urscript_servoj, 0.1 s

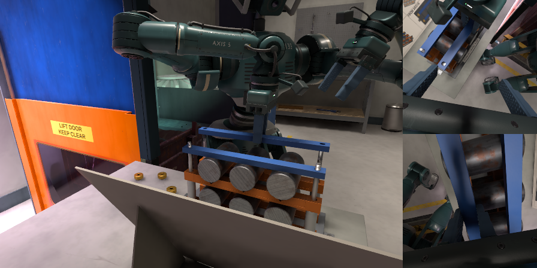R joints 108 43 -102 125 103 -85 32, 345 -140 213, -3 -3 -100, 74 -67 0, 25. L joints 79 25 -53 102 105 -100 -32, 389 20 327, -19 -46 -87, -93 37 1, 110. Torso joints 328. Base. Camera 881 -417 417, -92 22 -31, 24 97 -2
servoj([1.8926, 0.7425, -1.7831, 2.1784, 1.7959, -1.4808, 0.5652]) # right
rq_move(198) # right
servoj([1.3850, 0.4442, -0.9188, 1.7870, 1.8385, -1.7371, -0.5544]) # left
rq_move(0) # left
set_torso([0.328])
set_base([0.000, 0.000, 0.0000])

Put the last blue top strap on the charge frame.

servoj([1.8937, 0.7332, -1.7813, 2.1756, 1.8055, -1.4893, 0.5673]) # right
rq_move(255) # right
servoj([1.3845, 0.4451, -0.9185, 1.7895, 1.8386, -1.7366, -0.5534]) # left
